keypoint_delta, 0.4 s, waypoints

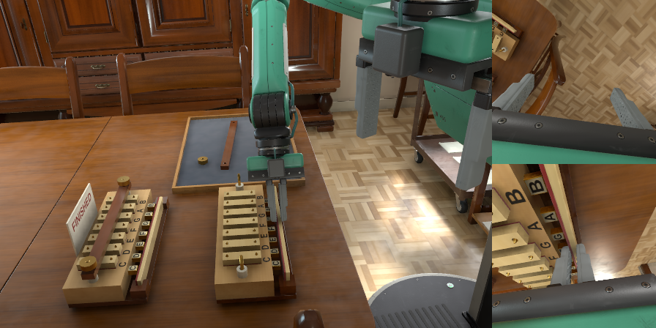R 36 514 722, 2 88 -47, 100 -1 3, 9. L 144 188 362, 0 100 0, 48 0 -87, 110. Base. Camera 576, -3 48 88, 100 6 0

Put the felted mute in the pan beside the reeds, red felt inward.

R500509501508500499491500499 L499500500501500499502501500 B499501500
